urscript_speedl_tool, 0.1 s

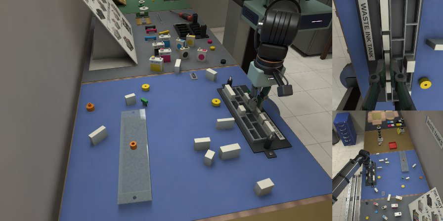R 248 438 508, 0 100 0, -98 0 -17, 7. Base. Camera 480, -2 66 75, 100 2 0

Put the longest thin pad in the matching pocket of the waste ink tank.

speedl(in_tool([0.000, 0.000, 0.000, 0.00, 0.00, 0.00]), a=5)
rq_move(241)
set_base([0.000, 0.000, 0.00])
